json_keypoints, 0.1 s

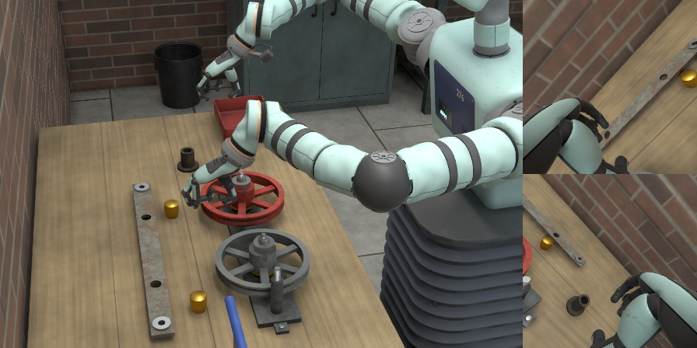R 526 -327 167, 0 1 -100, 100 0 0, 27, tips 13 12 93, 13 67 95, 6 37 62. L 605 43 132, -1 -1 -100, -100 -1 1, 28, tips 13 -11 93, 13 -68 95, 5 -37 62. Base. Camera 768 1246 970, -18 -83 -53, -98 21 0
{"right": {"points": [525.4, -327.9, 287.2, 502.1, -327.4, 167.2, 549.4, -327.2, 167.3], "thumb": [13.0, 11.9, 93.1], "index": [13.2, 67.1, 94.9], "middle": [5.6, 36.6, 61.9]}, "left": {"points": [605.9, 43.4, 252.4, 581.2, 42.4, 132.6, 629.4, 42.7, 132.3], "thumb": [13.0, -11.4, 93.0], "index": [13.0, -67.6, 94.7], "middle": [5.5, -36.9, 61.6]}, "base": [0.0, 0.0, 0.000]}

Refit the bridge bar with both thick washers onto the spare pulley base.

{"right": {"points": [576.0, -303.6, 278.3, 559.9, -303.2, 158.2, 593.0, -303.1, 158.4], "thumb": [13.0, 8.9, 91.1], "index": [13.2, 70.1, 91.9], "middle": [5.6, 36.6, 62.9]}, "left": {"points": [638.4, 96.8, 252.8, 620.7, 96.1, 132.8, 655.0, 96.4, 132.7], "thumb": [13.0, -8.4, 91.0], "index": [13.0, -70.6, 91.7], "middle": [5.5, -36.9, 62.6]}, "base": [-0.1, 0.1, 0.000]}
